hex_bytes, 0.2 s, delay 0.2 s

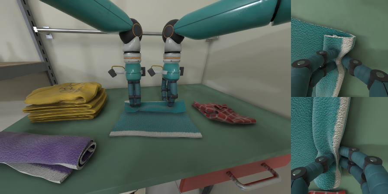R 92 177 355, 1 100 -6, -14 6 99, 5, tips 0 -16 145, 12 6 148, -12 5 149. L -40 177 346, 2 100 -5, -12 5 99, 6, tips 0 13 145, 12 -10 146, -12 -12 147. Base. Head 0 24. Camera 1070, 0 41 91, 100 0 0

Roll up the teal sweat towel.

8027E07E0737804898FFF8008008008008008008008008007FC7F17D573D81789AFEF800800800800800800800800800800800800800800
